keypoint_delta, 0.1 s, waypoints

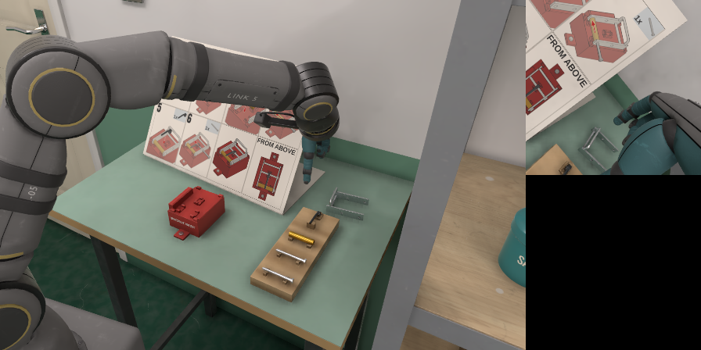R 94 425 634, -1 100 -1, 39 1 92, 52, tips 13 -5 104, 13 83 105, 5 37 63. Base. Camera 573, 0 58 82, 100 0 0

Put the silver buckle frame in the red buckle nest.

R549554555502501496504500505t500499500i500500500m500500500 B500500500
